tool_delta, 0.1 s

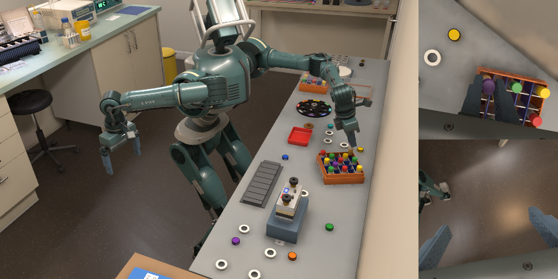R -311 723 995, 0 100 0, -59 0 -80, 110. L 490 814 1183, 31 95 0, 0 0 -100, 17. Base. Camera 915, -3 55 84, 100 5 0

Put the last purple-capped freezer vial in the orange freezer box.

R500500500 L491501524500500500495 B500500500
